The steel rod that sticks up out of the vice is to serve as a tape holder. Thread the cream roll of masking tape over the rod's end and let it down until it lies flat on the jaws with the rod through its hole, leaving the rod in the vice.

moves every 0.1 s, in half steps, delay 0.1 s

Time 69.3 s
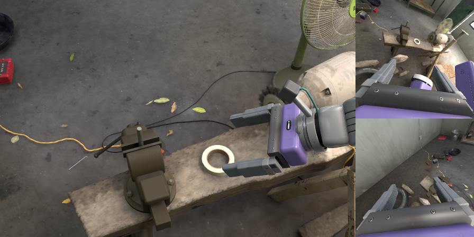C553 R523662358417554517519499598094e614577318 L490696267514555582595468506094e517601198

hold
R500504500 L500504500
R500512500e500512500 L500512500e500512500
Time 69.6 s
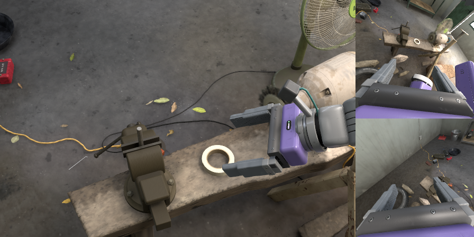C553 R523662358417554517519499598094e614577318 L490696267514555582595468506094e517601198

R500522500e502524498 L500522500e502522500
R500532500e502534498 L500532500e502532500
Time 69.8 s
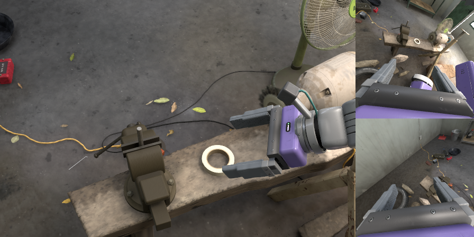C553 R523664358417554517519499598094e614578318 L490698267514555582595468506094e517602198

R500540500e498538502 L500540500e500540500
R500550500e493540505 L500548500e496546499
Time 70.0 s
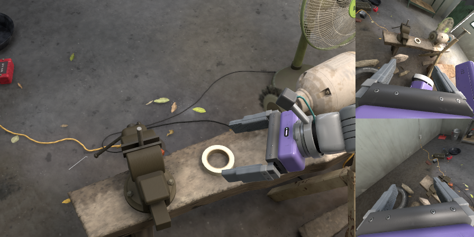C553 R523668358417554517519499598094e614581318 L490702267514555582595468506094e517606198

R500552500e493542507 L500550500e494548499
R500544500e497542504 L500546500e498544500
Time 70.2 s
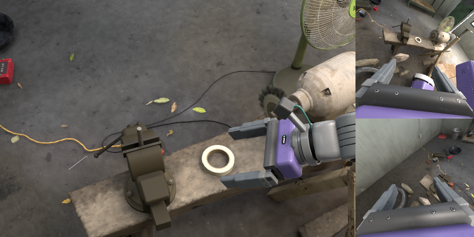C553 R523674358417554517519499598094e613586318 L490708267514555582595468506094e516611198

R500538500e500540500 L500540500e500540500
R500538500e500540500 L500538500e500540500
